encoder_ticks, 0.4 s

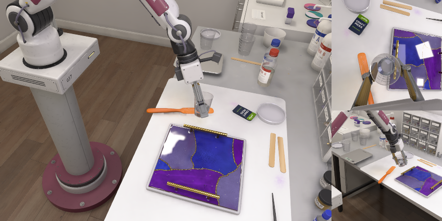R joints 2 42 95 -19 22 -6, 672 -59 92, 37 -14 -92, 30 -92 26, 56. Camera 737 -727 721, -20 69 -70, 96 30 2
2073,2521,3131,1829,2296,1975,56

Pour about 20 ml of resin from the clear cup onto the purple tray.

2122,2557,3088,1593,2300,1952,51
